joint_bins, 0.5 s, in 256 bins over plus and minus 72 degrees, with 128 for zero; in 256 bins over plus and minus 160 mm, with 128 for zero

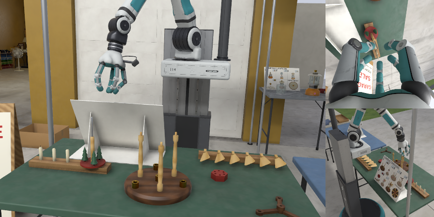R joints 36 16 126 7 22 22, 460 -274 343, 25 -12 -96, 41 -89 22, 45, tips 0 -32 147, 29 -9 146, 17 24 146, -18 24 146, -29 -9 146. Torso joints 862. Base. Camera 1560 106 529, -97 -14 -22, -15 99 3

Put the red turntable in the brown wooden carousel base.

134 143 113 133 140 123 69 128 129 128 129 127 129 129 129 129 127 129 129 127 127 129 128 128 128 128
